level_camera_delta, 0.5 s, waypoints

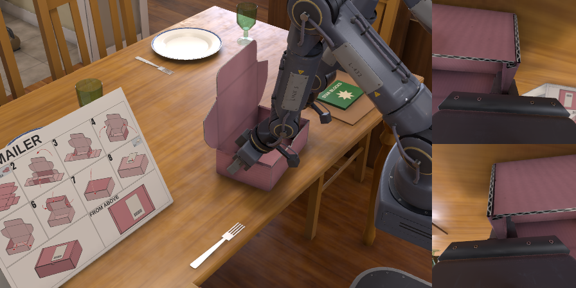R 163 918 1328, -44 86 25, -50 0 -87, 9. L 47 905 1129, -48 83 27, -49 0 -87, 9. Base. Camera 941, 0 59 80, 100 0 0

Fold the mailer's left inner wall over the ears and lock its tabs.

R500503500501499502491 L501526501500500500499 B500500500
